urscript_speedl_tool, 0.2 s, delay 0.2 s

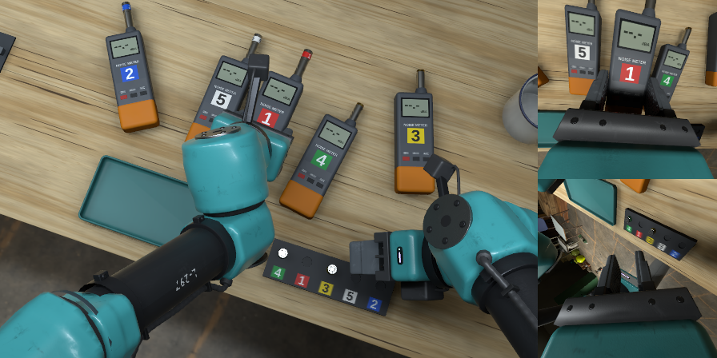R 121 769 67, -62 78 4, 78 62 5, 25. L -10 833 240, 19 87 45, 92 0 -39, 55. Camera 920, 0 98 21, 100 0 0

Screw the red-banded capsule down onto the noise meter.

speedl(in_tool([-0.057, 0.019, -0.004, -0.35, -0.06, -1.96]), a=5) # right
rq_move(187) # right
speedl(in_tool([-0.061, -0.002, 0.119, 0.02, 0.00, -0.06]), a=5) # left
rq_move(134) # left
